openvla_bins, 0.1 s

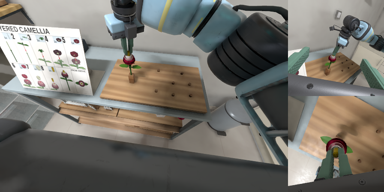R -65 -186 390, -9 41 91, 86 -42 27, 12. L -331 -153 191, 84 -41 34, 54 67 -51, 110. Base. Camera 447, 0 -53 -85

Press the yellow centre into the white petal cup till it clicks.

128 125 123 128 128 128 14 128 128 128 128 128 128 255 128 128 128
